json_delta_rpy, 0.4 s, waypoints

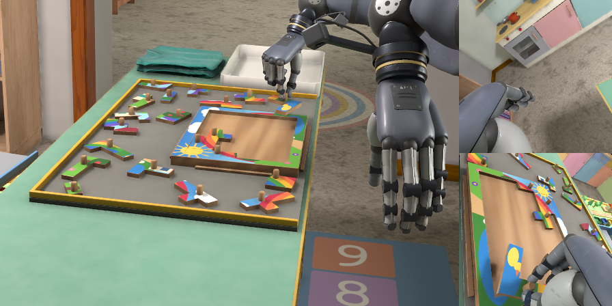R 241 -447 87, -3 4 -100, 85 52 0, 2, tips 15 33 125, 16 56 126, 7 44 70, -10 41 63, -21 39 57. L 359 430 231, 0 0 -100, -17 -99 0, 96, tips 15 12 123, 21 -106 124, 4 -106 125, -13 -107 122, -28 -104 102. Base. Camera 707 1186 595, -19 -91 -37, -98 19 5

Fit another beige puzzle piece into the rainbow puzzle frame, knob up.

{"right": {"position": {"x": 8.2, "y": 9.3, "z": -1.8}, "rotation": {"roll": 0.5, "pitch": 0.1, "yaw": 17.2}, "grip": 0.00, "thumb": {"thumb_x": 0.0, "thumb_y": 4.4, "thumb_z": -0.9}, "index": {"index_x": 1.1, "index_y": -5.2, "index_z": -1.5}, "middle": {"middle_x": 0.0, "middle_y": 0.0, "middle_z": 0.1}, "ring": {"ring_x": -0.1, "ring_y": 0.1, "ring_z": -0.1}, "little": {"little_x": 0.4, "little_y": 0.0, "little_z": 0.2}}, "left": {"position": {"x": 0.7, "y": -0.4, "z": 0.3}}, "base": {"forward": -0.2, "left": 0.0, "turn_left": -0.1}}
